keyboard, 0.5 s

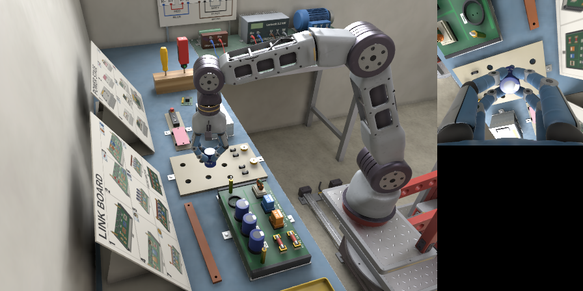R -26 612 740, 0 100 1, -100 0 -2, 6, tips 20 -11 144, 18 12 145, -18 12 145, -18 -14 145. Base. Camera 715, 0 62 79, 100 0 0

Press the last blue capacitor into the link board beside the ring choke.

> d20 r20 s33 e41 x6 thumb 0 2 -1 index 0 -3 -3 middle 0 -2 -3 ring 0 3 -3
